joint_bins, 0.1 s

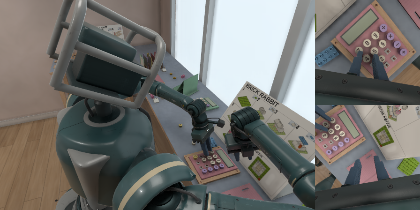R joints 97 50 -91 123 -100 84 19, 433 -160 163, 31 5 -95, 79 -57 23, 31. L joints 79 28 -91 104 -103 66 7, 438 4 51, 11 -33 -94, -94 -34 1, 24. Torso joints 308. Base. Camera -74 -426 715, 44 71 -55, 84 -54 -3

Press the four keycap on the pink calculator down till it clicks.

128 128 128 128 128 128 128 72 128 128 128 128 128 128 128 1 128 128 128 128
